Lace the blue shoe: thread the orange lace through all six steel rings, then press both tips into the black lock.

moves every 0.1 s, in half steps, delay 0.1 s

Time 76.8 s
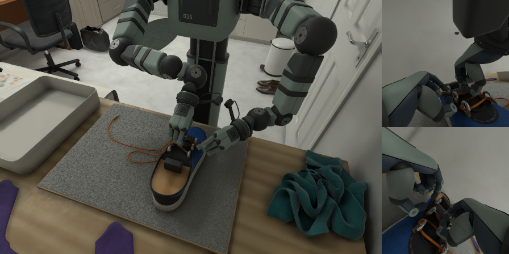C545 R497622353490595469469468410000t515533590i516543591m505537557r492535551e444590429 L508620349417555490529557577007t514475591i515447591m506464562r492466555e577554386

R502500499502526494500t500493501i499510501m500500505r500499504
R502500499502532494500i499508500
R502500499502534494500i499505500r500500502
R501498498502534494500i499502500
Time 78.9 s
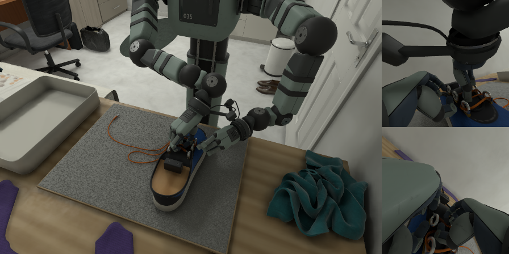C545 R497624351486597479429475434007t515526591i515553592m505537562r492534555e461589426 L508620350417555490529557577007t514475591i515447591m506464562r492466555e577554386

hold
hold
Rt500504500i501497500
Rt500506500i501495500
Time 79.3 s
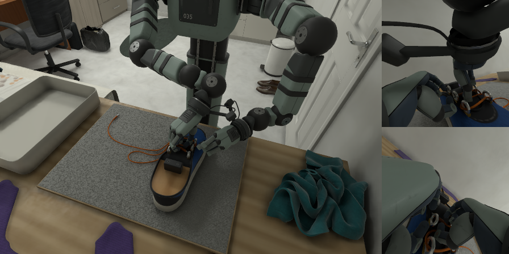C545 R497624351486597479429475434007t515526591i515553592m505537562r492534555e461589426 L508620349417555490529557577007t514475591i515447591m506464562r492466555e577554386

hold
Ri500495500
Rt500502500i500495500
Rt500502500i501495500
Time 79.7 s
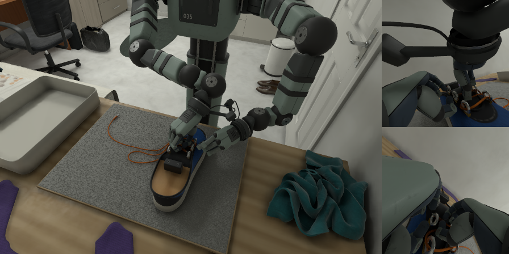C545 R497624351486597479429475434000t515531591i516548592m505537562r492534555e461589426 L508620349417555490529557577007t514475591i515447591m506464562r492466555e577554386

Rt500503499i501495499
Rt500500499i500499499
R499498502t500502497i500497497m500500499r500500499
Rm500500497r500500497
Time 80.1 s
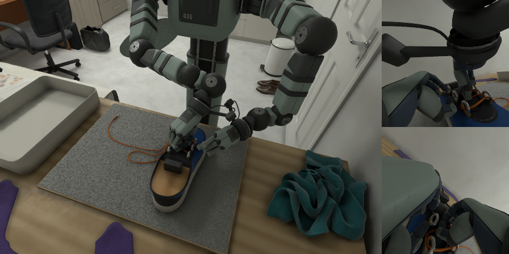C545 R497624351486597479429475434000t515531591i516545592m505537562r492534555e461589426 L508620349417555490529557577007t514475591i515447591m506464562r492466555e577554386

Rt501504498i501496498
Rm500500497
Rm500500497r500500498
Rr500500498
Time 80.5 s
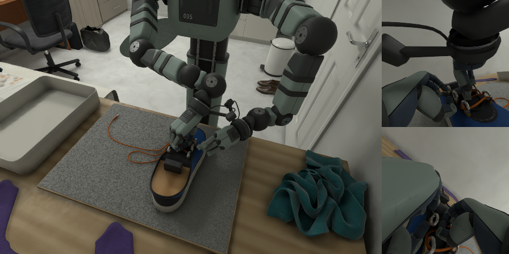C545 R497624351486597479429475434000t515531590i516545592m505537559r492534553e461589426 L508620349417555490529557577007t514475591i515447591m506464562r492466555e577554386

hold
Rt500504498m500500498r500501498
hold
hold
hold
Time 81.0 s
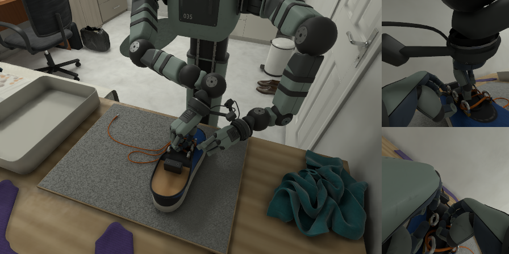C545 R497624351486597479429475434000t515531591i516545592m505537556r492535550e461589426 L508620349417555490529557577007t514475591i515447591m506464562r492466555e577554386

hold
R497498503
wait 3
R497496505
R494492507 Le508502502
R492488508498494501500 L499498502500498500500e514502504
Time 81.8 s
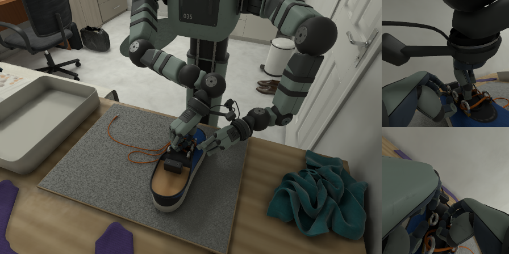C545 R497624351486597479429475434000t515531591i516545592m505537556r492535550e461589426 L508620349417555490529557577007t514475591i515447591m506464562r492466555e577554386

R492488508498486501500 Le515504504
R494490509497476503500e467512506
R494494507497470503500 L499500502499498498500
R495496505497468503500 L500498500
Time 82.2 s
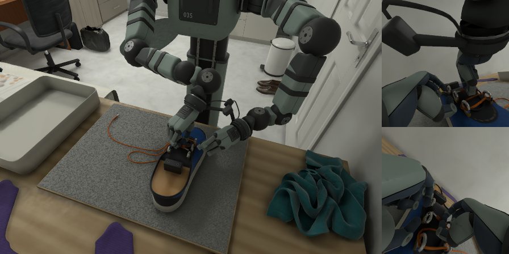C545 R495622352487596476437473427000t515531591i516545592m505537556r492535549e455590427 L508620349417555489528557577007t514475591i515447591m506464562r492466555e580555387

R497496503497468503500
R499498504497468505500
R501500504497468505500
R499500504497476503500
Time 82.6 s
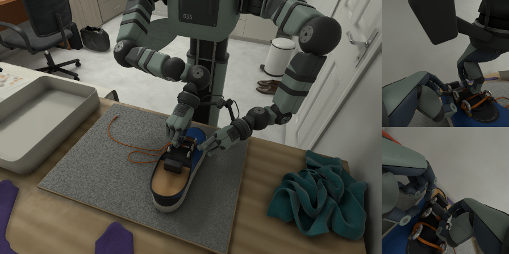C545 R495621352490595471457469415000t515531591i516545592m505537556r492535549e447591429 L508620349418556488528557577007t514475591i515447591m506464562r492466555e580554387

R499500504500488500500
R499500502500496500500
R499500502500498500500
hold
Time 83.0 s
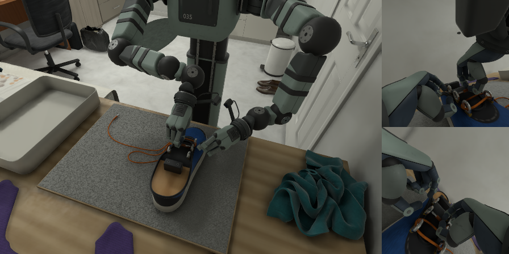C545 R495622353492595469468468411000t515531591i516545592m505537556r492535549e443590429 L508620349418556488528557577007t514475591i515447591m506464562r492466555e580554387

R497498503
R499498504 L498498501501498498500
R506500502499504498500 L496500501495494495500
R513500497498506493500 L491502502489492493500
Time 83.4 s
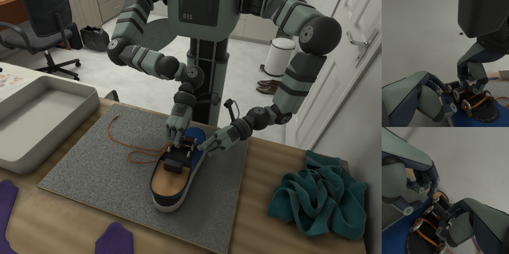C545 R495622353492595469468468411000t515531591i516545592m505537556r492535549e442590429 L508620349418557488528557578007t514475591i515447591m506464562r492466555e580554387

R516500496498506493500 L491504502488490491500
R519500499498504493500 L493504502488490491500
R517498498 L493502502492492492500
R515496498 L495502503493494494500
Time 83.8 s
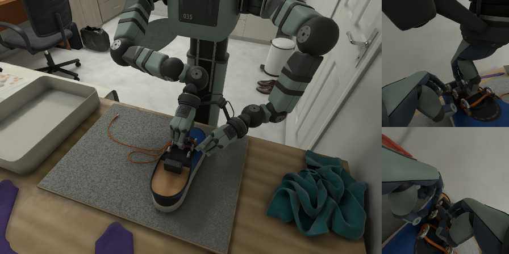C545 R498622352495595468464468412000t515531591i516545592m505537556r492535549e445590428 L507621348423560479527561575007t514475591i515447591m506464562r492466555e578554386

R511496499 L495500503495496497500
L497500503497498497500
R499498502t501504498
hold
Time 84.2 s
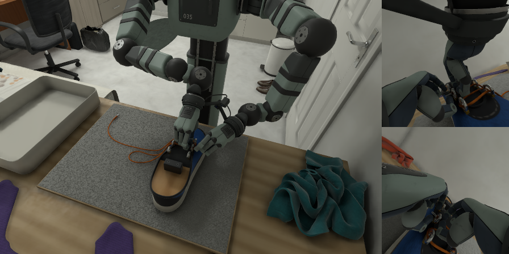C545 R501622351496594468463468413000t515531591i516545592m505537556r492535549e448589427 L506621348426561474526563573007t514475591i515447591m506464562r492466555e577555386

hold
L497498503t500497499i500503500
L495500503t500496499i500505500
Lt500496500
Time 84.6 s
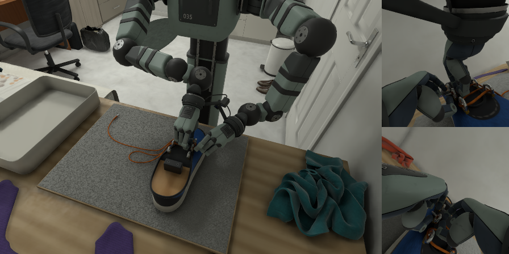C545 R501622351496594467463468413000t515531591i516545592m505537556r492535549e448589427 L506621348426562473526563573007t514475591i515447591m506464562r492466555e577555386

Li501505500
Lt500498500i501505500
Lt500498500i501505500
Lt500497500i500505500
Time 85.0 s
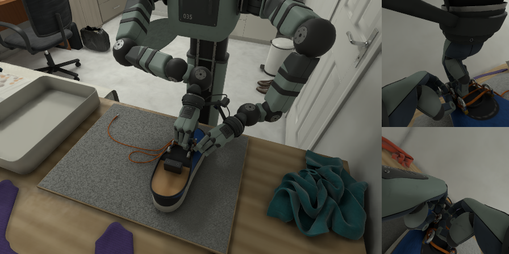C545 R501622351496594467463468413000t515531591i516545592m505537556r492535549e448589427 L506622348426562473526563573000t515471591i516453592m506464562r492466555e576555386

Lt500496500
Lt500496500
Rt500502499i500498499 Lt500499499i500502499
Lt501498498i501504497m500500499r500500498
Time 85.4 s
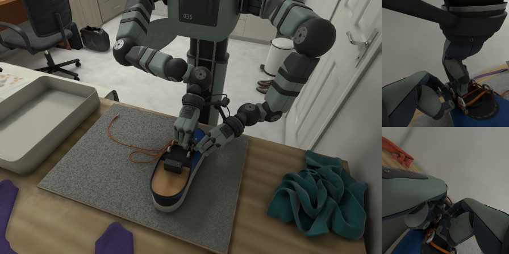C545 R501622351496594467463468413000t516533589i516543591m505537556r492535549e448589427 L506622348426562473526563573000t514468591i516457593m506464562r492466555e577555386

Lm500500497
Lt500497498i501504497r500500497
Rt500499500i500501500m500500502r500500501 Lm500500497
Rt499495501i499506501r500499504
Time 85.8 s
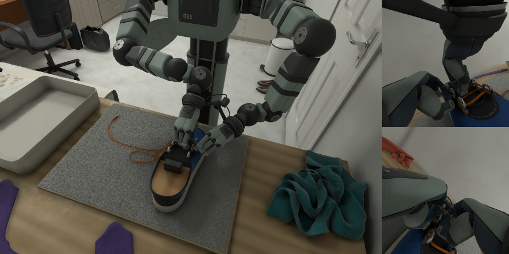C545 R501622351496594467463468413000t515533589i516543591m505537556r492535549e448589427 L506622348426562473526563573000t515469591i516457592m506464559r492466553e577555386

Rt499493501i498510501m500500506r500499505 Lm500500498r500499498
Rr500499505
Rt500496500m500500504
Ri500502500
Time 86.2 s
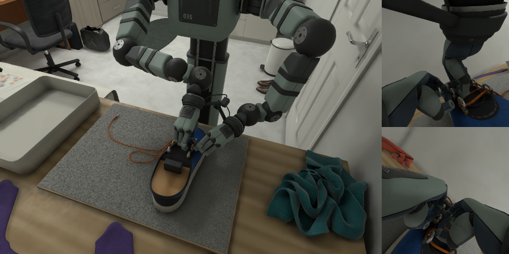C545 R501622351496594467463468413004t514528590i515551592m506536561r492534554e448589427 L506622348426562473526563573000t515469591i516457592m506463557r492465551e577555386

hold
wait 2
L499498502
L504496501499496496500
R499496502 L511494499501494490500
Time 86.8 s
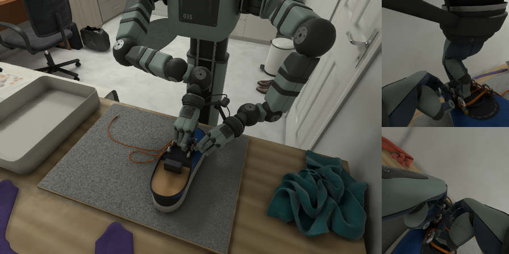C545 R501622351496594467463468413006t515526590i515553592m506537562r492534555e448589427 L506622348426562473526563573000t515469591i516457592m506464557r492465551e577555386

R499484502 L517492498502492484500
R501472502501500498500 L523492498501490482500
R510464501500496492500 L523490498500492484500
R521464497498492483500 L523488498500496485500
